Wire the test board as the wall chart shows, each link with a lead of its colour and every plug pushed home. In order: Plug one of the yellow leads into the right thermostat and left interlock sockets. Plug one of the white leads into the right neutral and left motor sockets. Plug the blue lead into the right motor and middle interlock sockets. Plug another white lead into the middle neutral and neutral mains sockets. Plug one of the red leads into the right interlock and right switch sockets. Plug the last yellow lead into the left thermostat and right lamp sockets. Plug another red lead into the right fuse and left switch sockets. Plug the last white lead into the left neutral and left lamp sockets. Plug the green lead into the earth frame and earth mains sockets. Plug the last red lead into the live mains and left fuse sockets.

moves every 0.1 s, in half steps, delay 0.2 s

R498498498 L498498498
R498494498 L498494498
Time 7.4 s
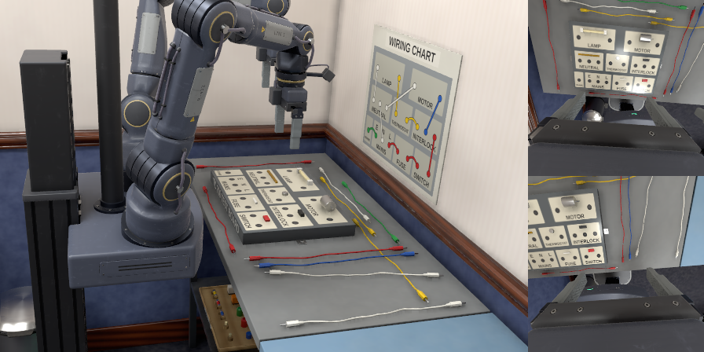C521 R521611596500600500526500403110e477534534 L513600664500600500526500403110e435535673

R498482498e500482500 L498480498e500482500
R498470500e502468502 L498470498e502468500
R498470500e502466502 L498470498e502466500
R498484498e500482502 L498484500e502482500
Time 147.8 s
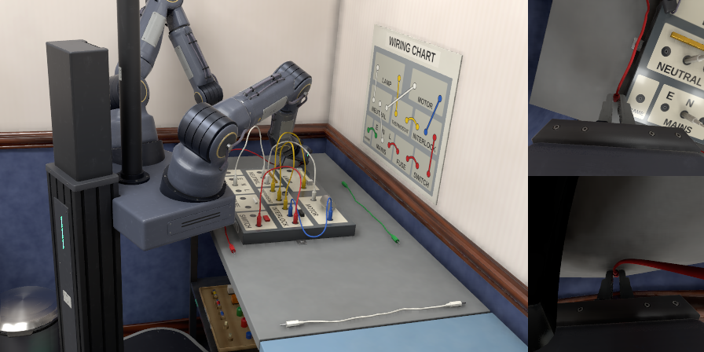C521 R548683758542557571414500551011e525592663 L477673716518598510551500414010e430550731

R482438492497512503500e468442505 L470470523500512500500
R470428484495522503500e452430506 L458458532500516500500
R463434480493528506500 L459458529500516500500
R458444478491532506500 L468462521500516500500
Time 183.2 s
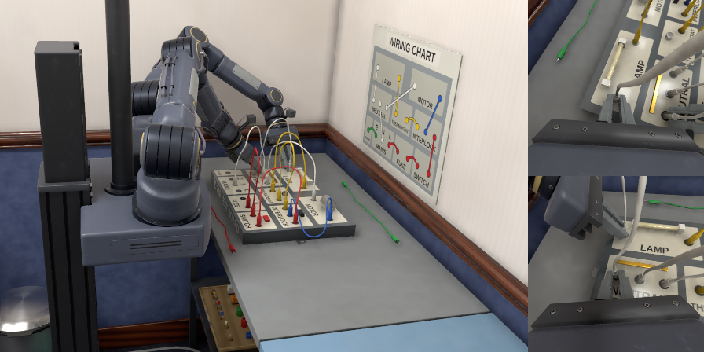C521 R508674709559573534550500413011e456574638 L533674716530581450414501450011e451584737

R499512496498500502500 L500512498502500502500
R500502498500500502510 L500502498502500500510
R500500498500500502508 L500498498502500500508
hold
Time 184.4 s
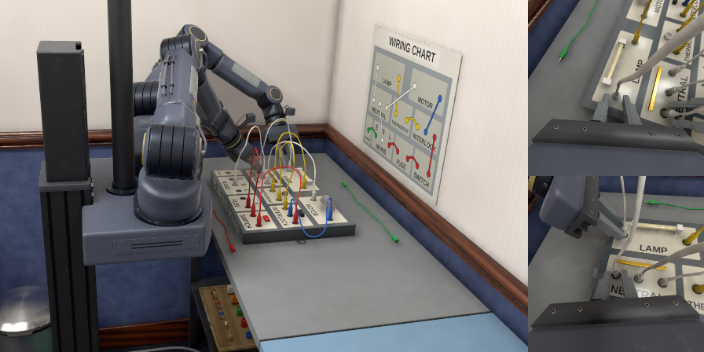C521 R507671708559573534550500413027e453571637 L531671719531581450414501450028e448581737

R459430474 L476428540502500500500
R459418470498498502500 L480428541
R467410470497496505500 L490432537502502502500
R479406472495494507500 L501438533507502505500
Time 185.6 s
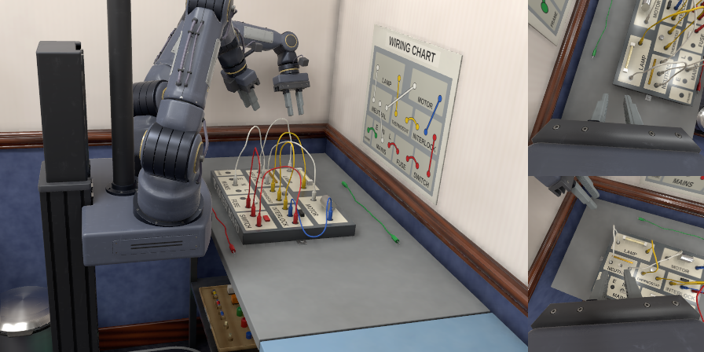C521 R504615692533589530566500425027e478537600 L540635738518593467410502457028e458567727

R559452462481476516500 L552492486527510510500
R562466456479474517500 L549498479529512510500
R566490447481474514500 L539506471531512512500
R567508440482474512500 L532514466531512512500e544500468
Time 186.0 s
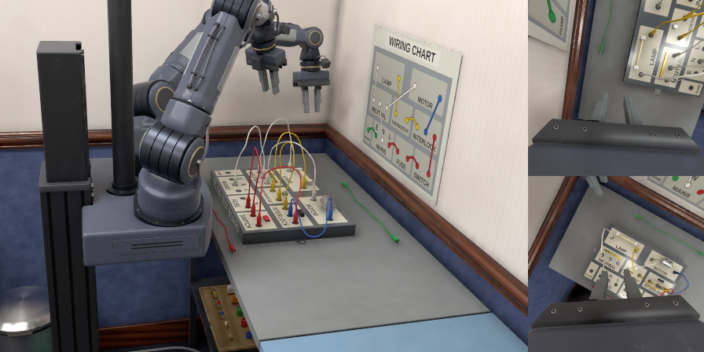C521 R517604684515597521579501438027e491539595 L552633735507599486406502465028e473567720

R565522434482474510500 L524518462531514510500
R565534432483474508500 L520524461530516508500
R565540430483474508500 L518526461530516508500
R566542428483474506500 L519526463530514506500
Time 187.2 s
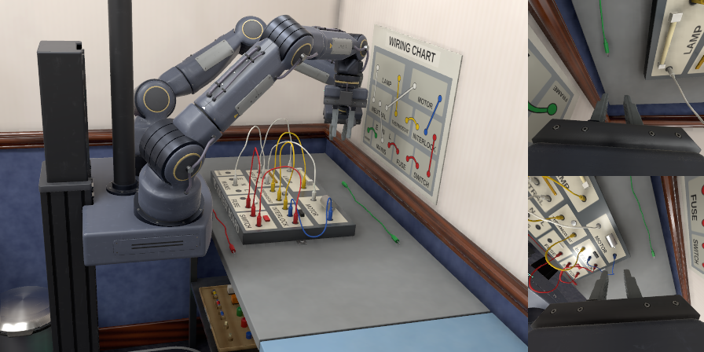C521 R564624639498598481600500494027e518555588 L570648716500586551400501497028e497569695

R571544431477470499500 L521518465531516499500
R570548435479472496500 L514522462530514497500
R565552443478472495500 L508528461528514498500e528526459
R558556448478472493500 L504534464526514498500
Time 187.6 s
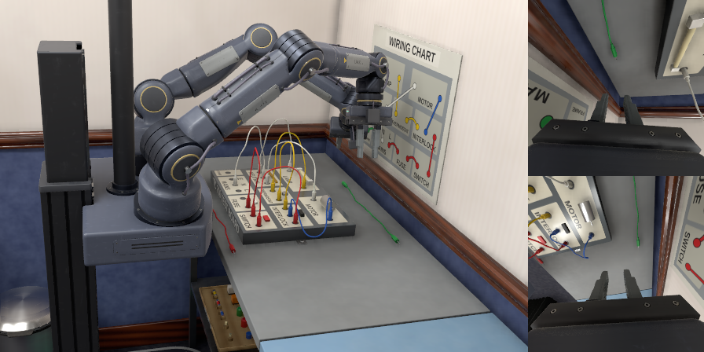C521 R580634624505594466599501516027e524562589 L575653708507572569400501509028e504572684

R552560456478472493500 L501544469522510497500
R547562463479472490500 L500554471518508496500
R539556473481474490500 L500560480512506497500
R529546481484480491500 L497562488506504499500
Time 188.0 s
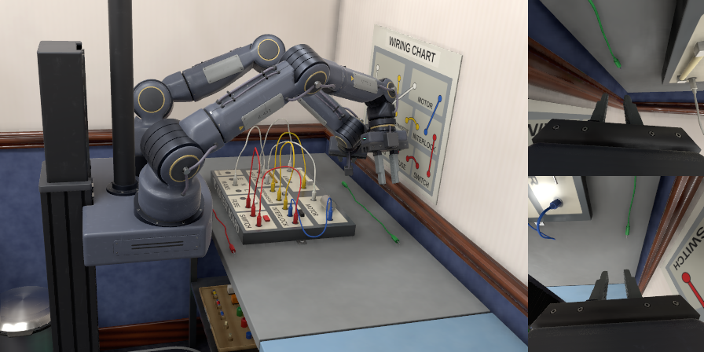C521 R593647614518587453593500537027e527570591 L576663701515559579402501518028e509579676

R516530490489486494500 L497550497502502500500
R505514497493492495500 L498534500
R500504500 L498518498
hold
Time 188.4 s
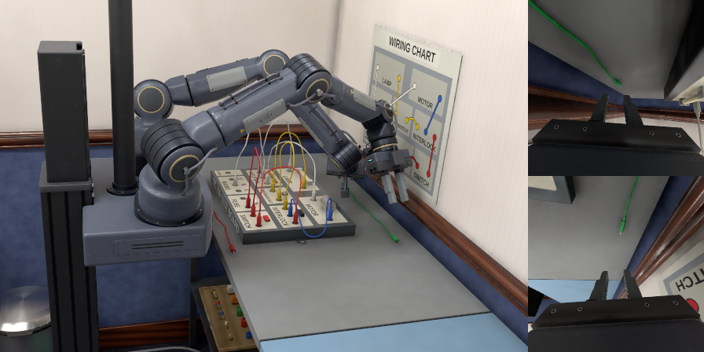C521 R597654612528581448588500547027e528574594 L576674700516557581402500519028e513587673

hold
hold
L502504520496500501500
L507512539492500502500
L507514550492500502500
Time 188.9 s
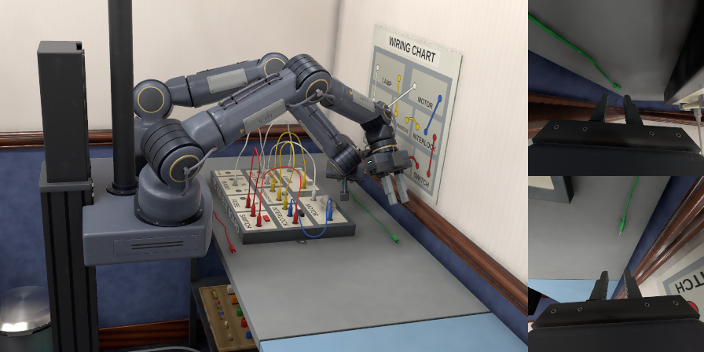C521 R597655612528581448588500547027e528574594 L576675700516557580402500520028e513588674

L508516545494502501500
L505518530
L501522514
L501520504e505528505
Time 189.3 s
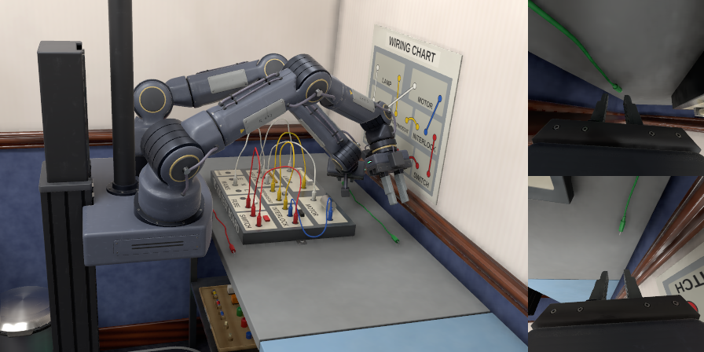C521 R597655612528581448588500547027e528574594 L578679710516562577402500520028e512590679

L498516500
L496510499
R498498498 L498506498
hold
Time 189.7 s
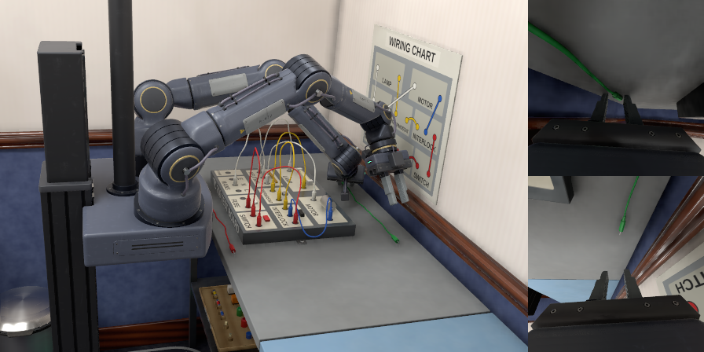C521 R597655612528581448588500547027e528574594 L578683711516561577402500520028e513594680

hold
L498504498498500500472
hold
hold
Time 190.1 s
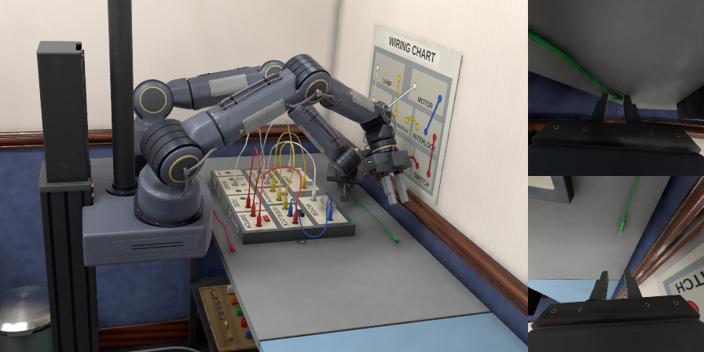C521 R597655612528581448588500547027e528574594 L578683711516561577402500520028e513594680

hold
hold
hold
L498502500
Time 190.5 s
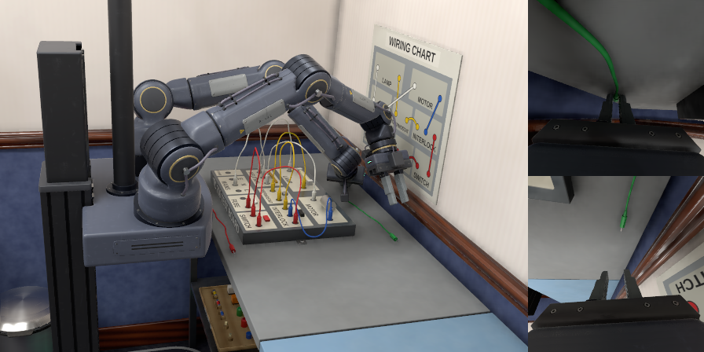C521 R597655612528581448588500547027e528574594 L578683711516561577402500520010e513594680

L496488499496498501500
R500500498500498500500 L495472497492496502500
R498502498498496498500 L490464494484494501500
R498502500498496498500 L488466490476492503500
R498502502498496498500 L485472489470490505500
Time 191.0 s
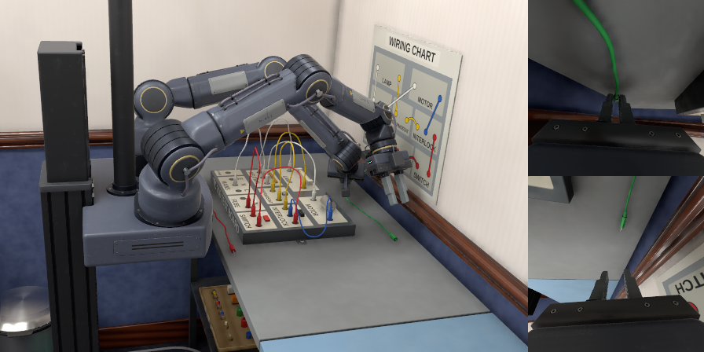C521 R598655612529580448587500549027e528574594 L578679711513567573402500517010e511589682

R498502502498496498500e504508499 L485476489468490505500
R498504502498496498500 L485476489468490503500
R498504502498498498500 L487478487468488503500
R497504505497498497500 L489478486468488503500
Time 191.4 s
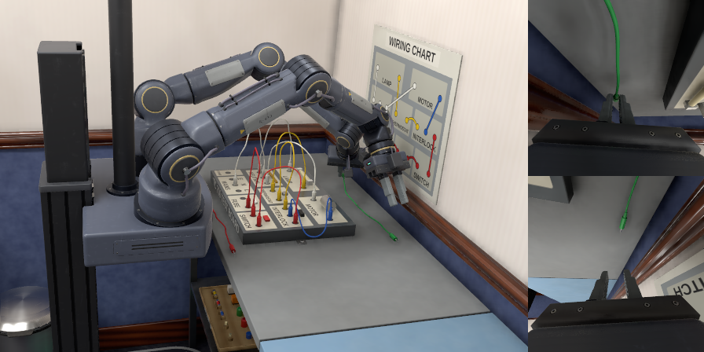C521 R598656612531579447586500551027e529575594 L575674708506582557401501510010e506583690

R497504505497496497500 L491478488468488503500
R495506507496496499500 L491478488467488501500
R496506509495498497500 L493480487467488499500
R496506511495498497500 L493480487469488499500
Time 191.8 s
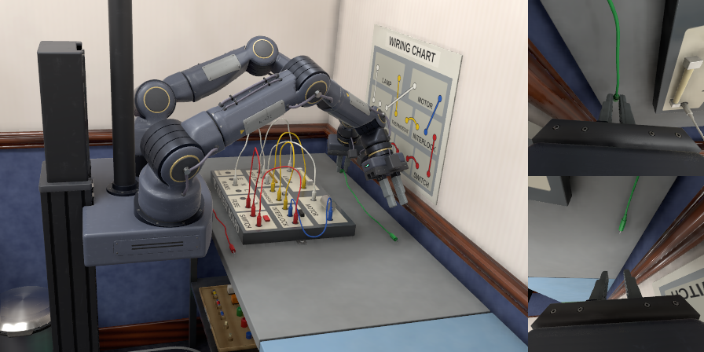C521 R597657614534577446585500553027e528576596 L573669706500594535400500501010e502581697

R494508511495496497500 L495480489469486499500
R493510514495496497500 L499480488469486497500
R495510515495496495500 L499480488469488497500
R495512515495496495500 L499480488469488497500
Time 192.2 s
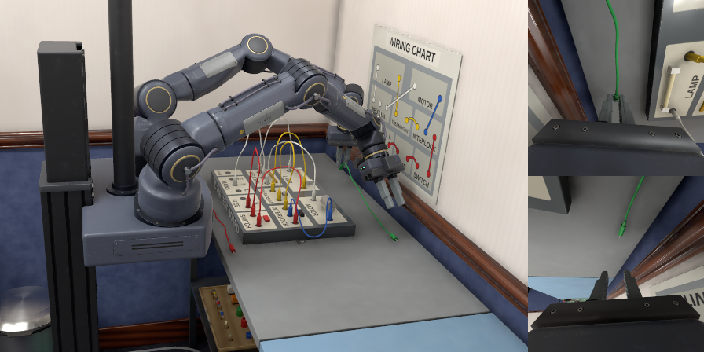C521 R596659617537574444584500555027e527578600 L573665703499599512400501491010e498582703

R492516520493494495500 L504480489468486495500
R491518524490494494500 L510480492468488495500
R490526529490494492500 L517480494470490494500
R488540531490492490500 L528484498476492495500
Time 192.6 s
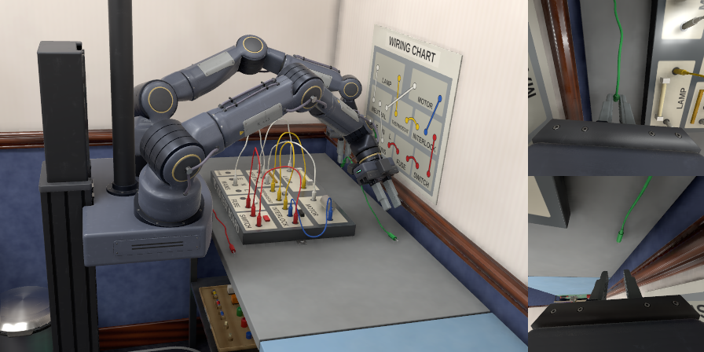C521 R595663622542569441581500558027e526583606 L574661701503599487402500481010e496584709

R488548527490492490500 L533490503485494497500
R489548517 L525494501
R495536505498498498500 L510496498498500498500
R498518498
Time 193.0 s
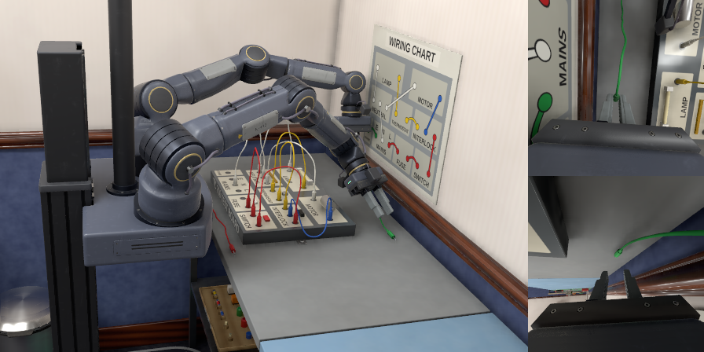C521 R593673628549562439579500562027e523592613 L580659702506597475403500477010e499591707

hold
hold
hold
hold
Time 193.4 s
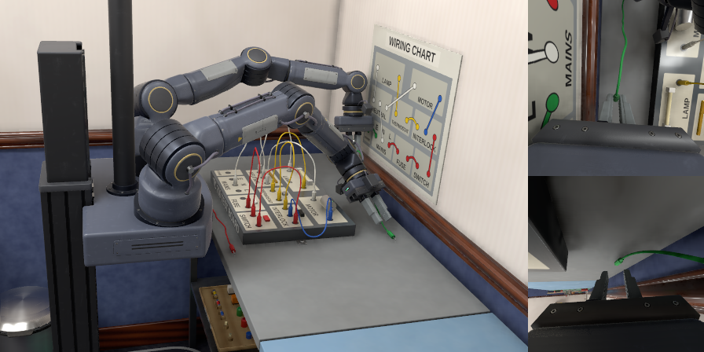C521 R593675628549562438578500562027e523594614 L581658702506596474403500477010e499591707

hold
L497498497
hold
hold
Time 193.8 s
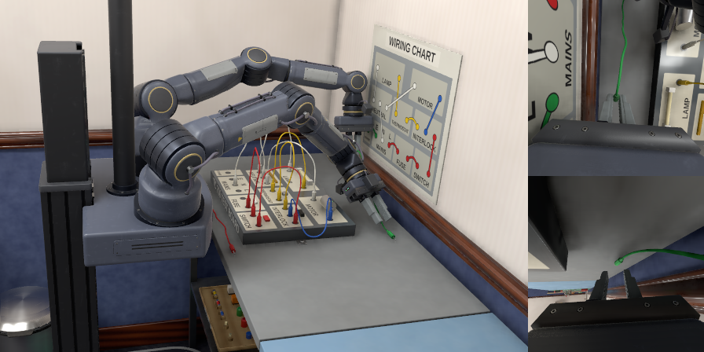C521 R593675628549562438578500562027e523594614 L581658702506596474403500477010e499591707

R518512488505496503500
R536524478510492506500
R530528477
R512524487
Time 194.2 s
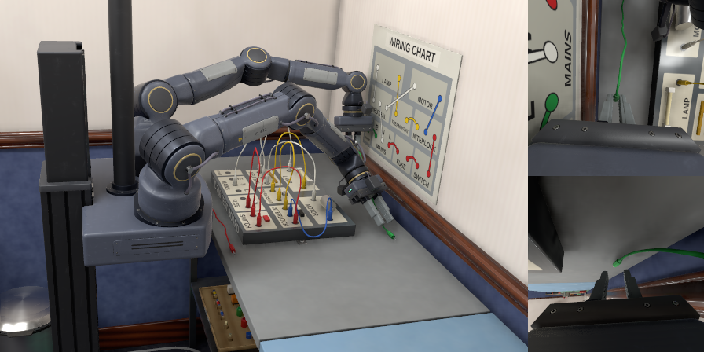C521 R597678626549565442576500565027e525595611 L581658702506596474403500477010e499591707

R501520496
R500516498
R500512498
R497506497
